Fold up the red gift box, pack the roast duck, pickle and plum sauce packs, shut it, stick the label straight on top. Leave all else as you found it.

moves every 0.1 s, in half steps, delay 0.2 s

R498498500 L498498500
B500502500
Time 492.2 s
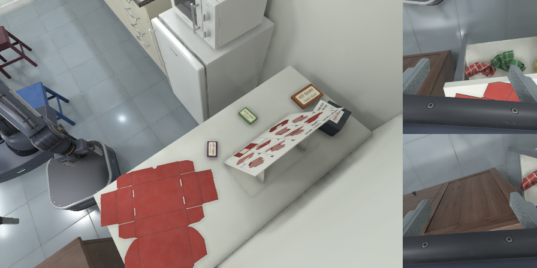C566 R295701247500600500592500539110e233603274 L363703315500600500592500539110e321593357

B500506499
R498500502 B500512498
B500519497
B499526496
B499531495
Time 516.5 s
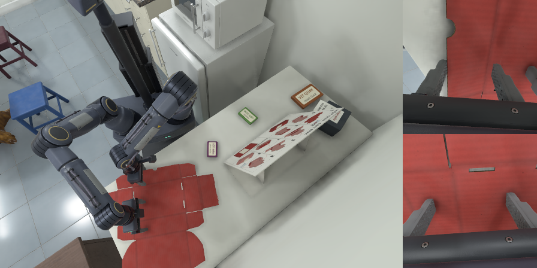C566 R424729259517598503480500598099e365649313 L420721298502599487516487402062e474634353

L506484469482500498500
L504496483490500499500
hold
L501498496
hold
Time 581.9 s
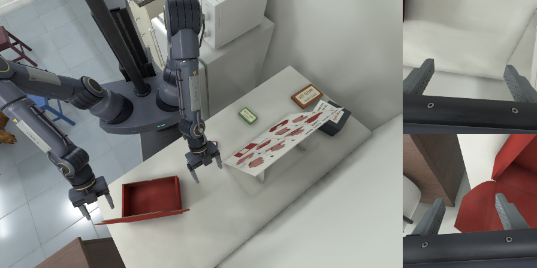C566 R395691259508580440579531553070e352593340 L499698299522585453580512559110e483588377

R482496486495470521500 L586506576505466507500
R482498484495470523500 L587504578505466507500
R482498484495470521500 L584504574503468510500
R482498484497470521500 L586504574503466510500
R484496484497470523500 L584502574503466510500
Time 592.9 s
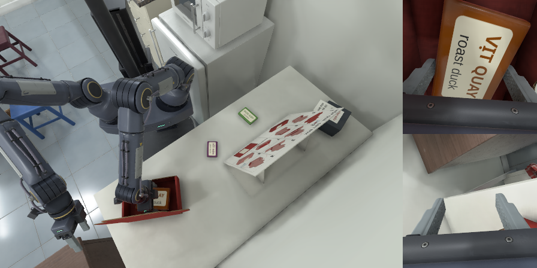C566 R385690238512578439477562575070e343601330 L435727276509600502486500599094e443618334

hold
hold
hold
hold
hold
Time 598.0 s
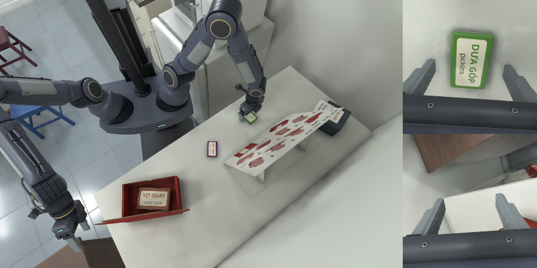C566 R386689238512578439477562575070e343601330 L545728377500600500576500565094e511599384

hold
L498498500500500500460
L498498500500500500460
L500498502500500500460
hold
L498500502500500500460
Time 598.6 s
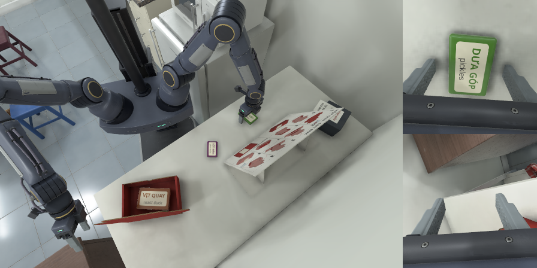C566 R386689238512578439477562575070e343601330 L544729376500600500576500565094e511600383

L498500500500500500460
L498498500500500500460
L498498502500500500490
L498492502500500500490
L498454500498500500490
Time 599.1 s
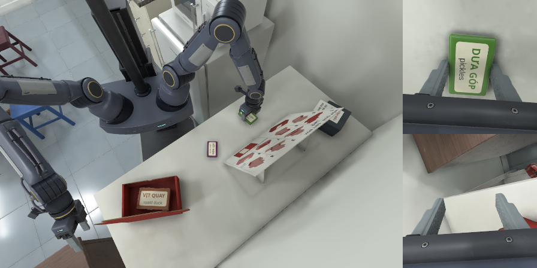C566 R386689238512578439477562575070e343601330 L545729376500600500576500565057e511600383

L493416495
L471414478500504500500
L446440457502508500500
L430470440500510500500
L421490434500512500500
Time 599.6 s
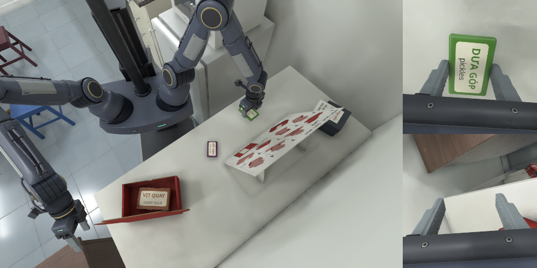C566 R385689239511578439477562575070e343601330 L541714373501600500577500563057e499591393

L417498432500512502500
L416496428500512502500
L416492430498512500500
L416490430498512500500
L417490432498512500500
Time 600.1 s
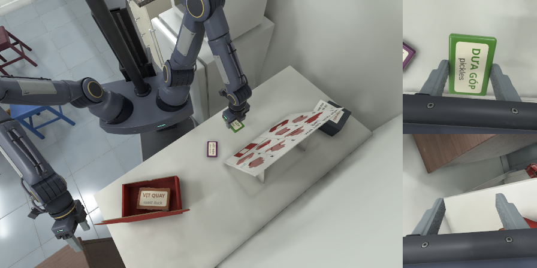C566 R385689238511578439477562575070e343601330 L520712354500600500584499554057e495589393

L417490432500512502500
L417488432500512502500
L418486430498512500500
L419486432498512500500
L419486432500512502500
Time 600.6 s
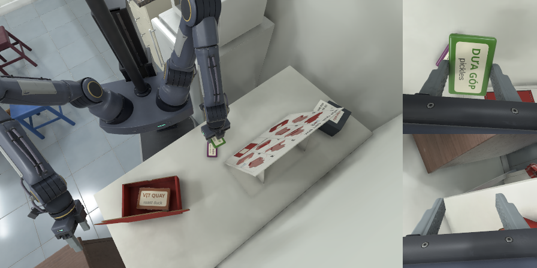C566 R385689238512578439477562575070e343601330 L498709335501600500590499545057e491589383

L419486432500512502500
L419486432498512500500
L419488432498512500500
L421490434500510500500
L421490432500512502500
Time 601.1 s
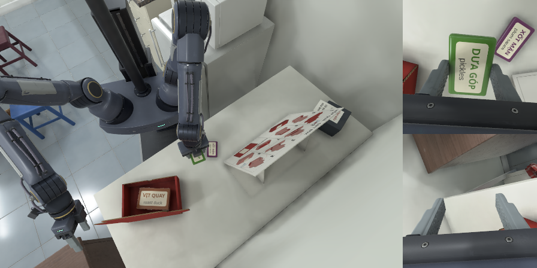C566 R385689238512578439477562575070e343601330 L476706316501600500594499534057e483591369

L419492432498512502500
L419494432498512500500
L419496432498512500500
L419502432498512500500
L419506432500512500500
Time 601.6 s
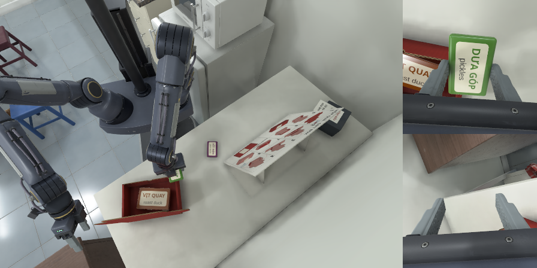C566 R385689238512578439477562575070e343601330 L454704297501600500597499524057e472597354

L419510432500512500500
L427510437498510500500
L455506461498506502500
hold
L502498502
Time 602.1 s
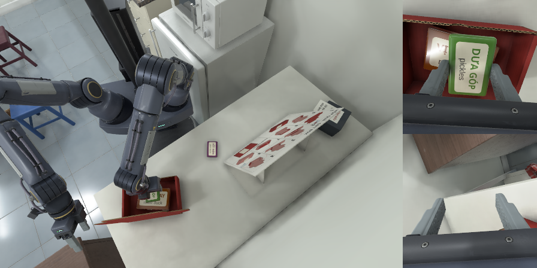C566 R385690238512578439477562575070e343601330 L434706279501600500599499514057e460607340

hold
hold
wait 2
L504496503
hold
L502498502
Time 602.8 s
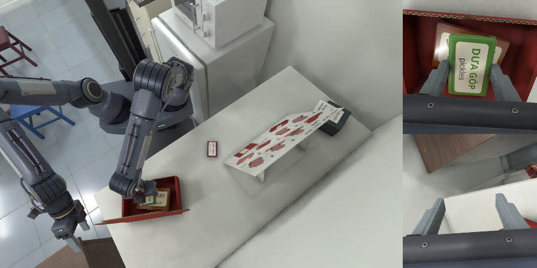C566 R385690238512578439477562575070e343601330 L433706278500600500599500514057e460607340

hold
hold
L501530496
L502560488
L503568490
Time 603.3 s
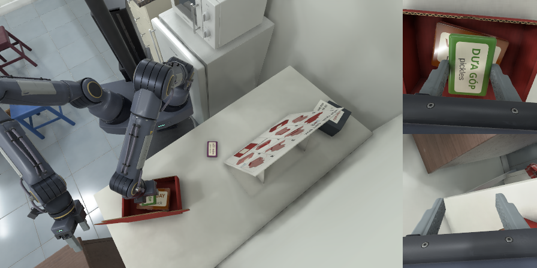C566 R385689238512578439477562575070e343601330 L433709278500600500599500514057e460608339

L501558494
L502542500
L502524502498502500517
L502512504
L500502502
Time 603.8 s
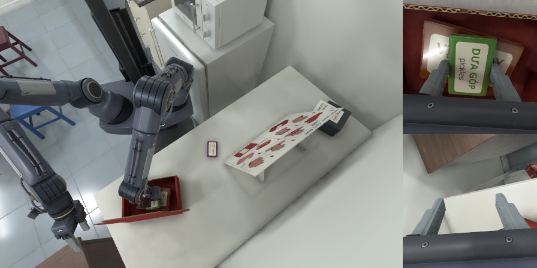C566 R385690238512578439477562575070e343601330 L434723276500600500599500513057e458615333

hold
hold
hold
L502490502
L501454504
L504418512500500500512
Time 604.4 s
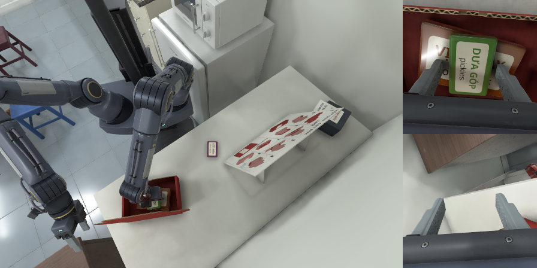C566 R385690238512578439477562575070e343601330 L434723276500600500599500513074e458615333

L518416530
L536432546500502500500
L558456557500504500500
L573480563502506500500
L581496566502506500500
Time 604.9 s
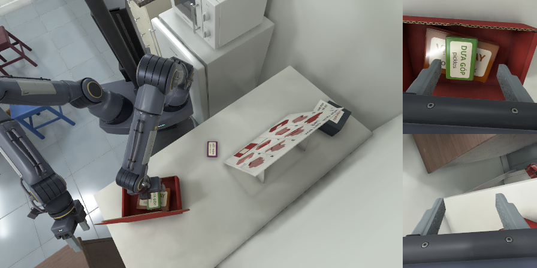C566 R385690238512578439477562575070e343601330 L441705284500600499599500511086e466602345

L583504568500506500500
L579510566500506500500
L581514568500506500500
L581516566500506500500
L579516565500506498500
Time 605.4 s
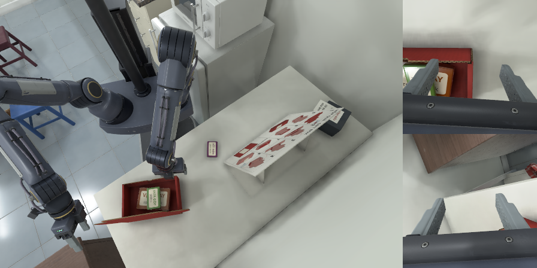C566 R385689238512578439477562575070e343601330 L462706302500600499600500506086e479595359

L577516567502506498500
L579516566502506500500
L579514565500506500500
L579512566500506500500
L579510568500506500500
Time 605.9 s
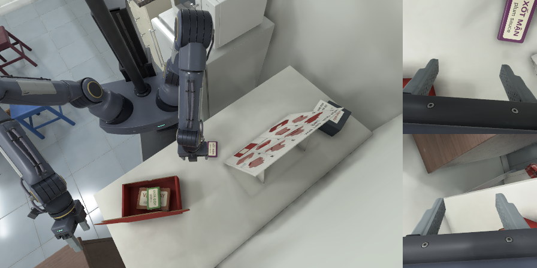C566 R385689238512578439477562575070e343601330 L484711320500600499600500500086e490592371

L575508563500506500500
L545504539
L516500514
hold
hold
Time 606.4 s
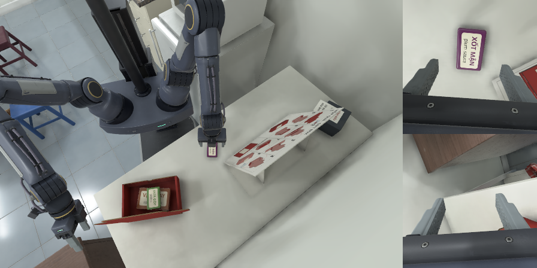C566 R385689238512578439477562575070e343601330 L498713332499600499600501496086e495592380

hold
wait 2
L498500500
hold
hold
L498498502
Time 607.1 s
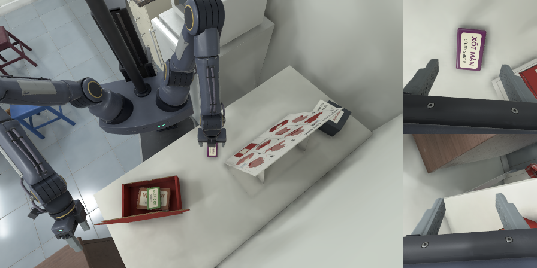C566 R385689238512578439477562575070e343601330 L498713332500600499600500496086e495592379

hold
L500520502
L501560504
L501580504
L500566502
L500542502
L500516502
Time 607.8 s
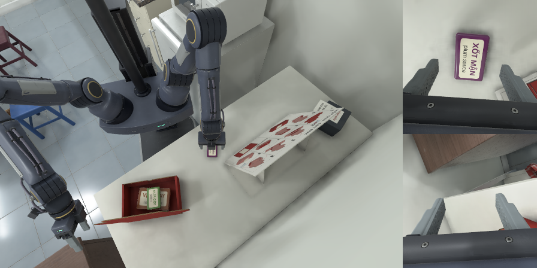C566 R385690238512578439477562575070e343601330 L498725332500600500600500496086e497597366

hold
hold
L500498502500500498460
L500498502500500498460
L498498502500500500460
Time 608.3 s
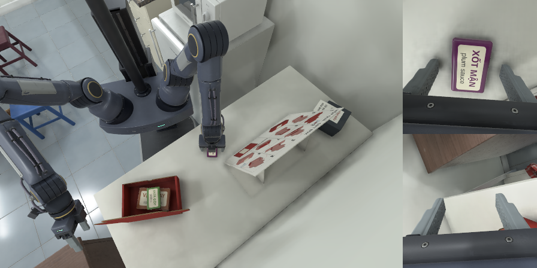C566 R385689238512578439477562575070e343601330 L498729332500600499600500496086e497598363

hold
L500498502500500500460
L500498500500500500460
L500500500500500500490
L498500502500500500490
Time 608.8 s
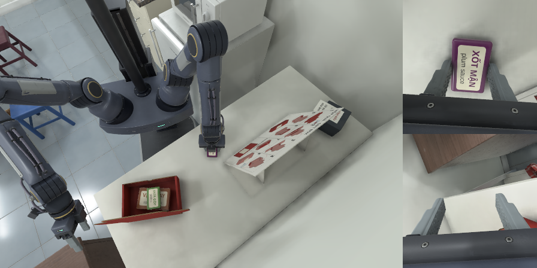C566 R385689238512578439477562575070e343601330 L498729332500600500600500496049e497598363

L498476502500500500490
L500434500
L489408491
L469412480500498500500
L449430460500496500500
